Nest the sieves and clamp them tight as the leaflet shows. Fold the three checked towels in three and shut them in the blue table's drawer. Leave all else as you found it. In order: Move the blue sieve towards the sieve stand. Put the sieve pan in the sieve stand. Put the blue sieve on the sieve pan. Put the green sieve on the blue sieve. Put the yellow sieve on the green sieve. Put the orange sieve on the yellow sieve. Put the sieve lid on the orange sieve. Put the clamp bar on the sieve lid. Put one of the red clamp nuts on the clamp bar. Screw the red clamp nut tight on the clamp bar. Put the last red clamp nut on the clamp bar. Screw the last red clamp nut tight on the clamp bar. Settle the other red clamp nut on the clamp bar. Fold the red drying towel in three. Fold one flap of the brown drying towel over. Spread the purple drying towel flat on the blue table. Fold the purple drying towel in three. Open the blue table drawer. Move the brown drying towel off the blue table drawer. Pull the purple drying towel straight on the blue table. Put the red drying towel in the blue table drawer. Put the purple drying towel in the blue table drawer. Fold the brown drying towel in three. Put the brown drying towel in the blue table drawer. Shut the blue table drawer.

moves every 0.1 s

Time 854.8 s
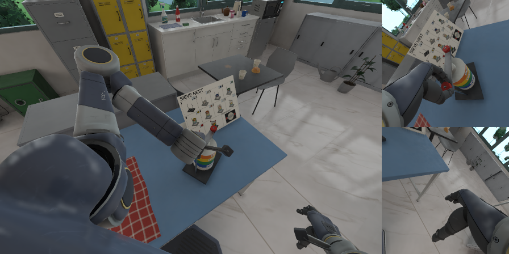C548 R599653268500600500549500587096t515488623i521602625m504607625r488607622l472605602e524631214 L508624327500600500482500402018t521469624i523438624m504434624r490457556l478458551e440544338 E530548

L498499499500515500500e471509493
L498499499500511500500t487467484m501517492
L497499500500507500500i499512496
Lt494470486i500500501m500521490
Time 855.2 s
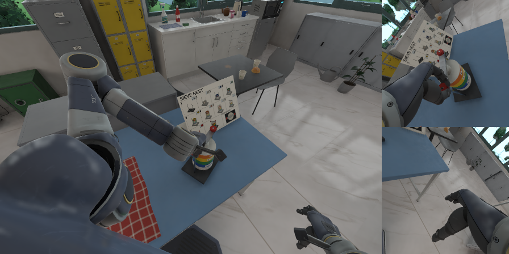C548 R599653268500600500549500587096t515488623i521602625m504607625r488607622l472605602e524630214 L508624326500600499463499407010t512467622i522451620m506432625r490457556l478458551e432546336 E530548

Lt497472487i500501499m500520491
L499499503501500500500t503474489i499505498m499520492
hold
Lt510478490i499506499m498511497
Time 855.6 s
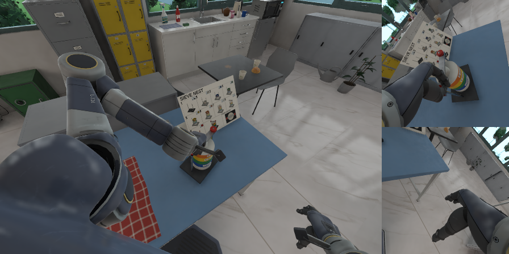C548 R599653268500600500549500587096t515488623i521602625m504607625r488607622l472605602e525631214 L509624327501600500462500408000t509453619i521453620m507444621r490457556l478458551e432547336 E530548

Lt509478489m498511496
L497499500500501500500t505514506i502492505m500500503r500503510l501503509
L498500500500502500500i502494505
L498500499500505500500m500502502
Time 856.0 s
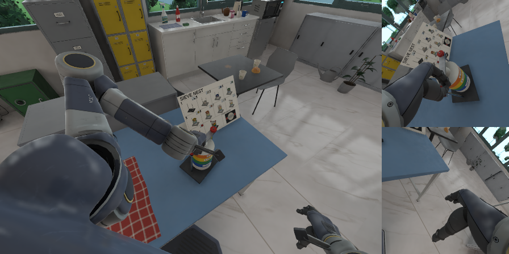C548 R599653268500600500549500587096t515488623i521602625m504607625r488607622l472605602e524630214 L508624327501600500460500408000t514460623i523447625m507444625r490460564l479461558e431546335 E530548

L498500499500510500500i501503501m500504501e481506492
L499500499500515500500m500505500r500500501e476509488
L499500498500512500500t501491498i499505498m500504498
Lt502476491i497511495m499510494r500499498l500499498
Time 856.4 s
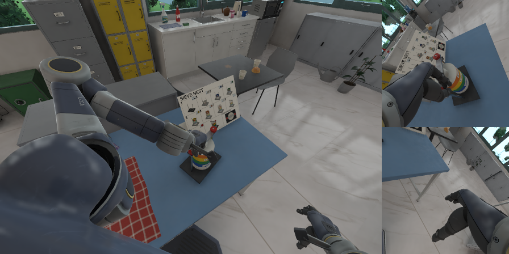C548 R599653268500600500549500587096t515488623i521602625m504607625r488607622l472605602e525631214 L508624327500600500445500416000t515464624i523451625m507447626r490460566l479461559e424547332 E530548

Lt504465483i495516492m498516490r500500497l500500497
Lt505468482i495517491m498517490r500500497l501500497
L500498499t504478489i496513494m498512493r500500497l501499497
L500496498t502488494i497508496m499508496r500500497l501499498
